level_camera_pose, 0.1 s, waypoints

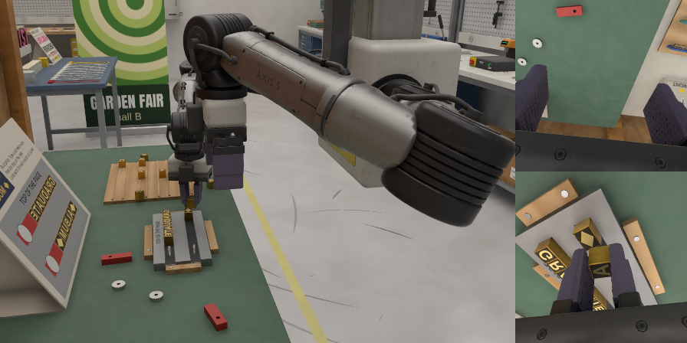R -159 476 1145, 0 100 1, 99 0 -11, 19. L -49 241 689, 0 100 0, 19 0 -98, 94. Base. Camera 551, 0 34 94, 100 0 0
R460619536500600501599500489019 L488560422500600500519500402094 B500500500

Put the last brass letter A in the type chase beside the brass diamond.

R459622530500600500598500519010 B501500500
